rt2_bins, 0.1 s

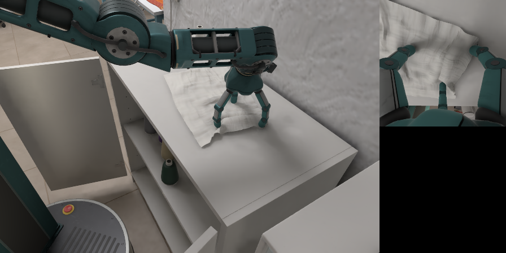R 555 324 816, 0 0 -100, 28 -96 0, 120, tips 0 -70 154, 59 34 154, -58 33 154. Camera 570 -262 1287, -19 72 -67, 97 26 1

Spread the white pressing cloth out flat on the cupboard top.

0 128 128 128 128 128 128 31 128 128 128 130 129 128 124 130 128
